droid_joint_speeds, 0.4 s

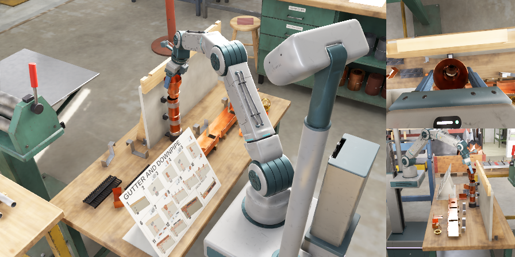R joints 31 41 1 69 12 54 -38, 673 -308 335, 34 2 -94, 4 -100 0, 77. Torso joints 518. Base. Camera -221 768 1211, 46 -62 -64, -82 -57 -4

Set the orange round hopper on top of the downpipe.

[-0.01, 0.05, 0.00, -0.04, 0.00, -0.01, 0.01, 0.39, 0.000, 0.000, 0.000, 0.000]
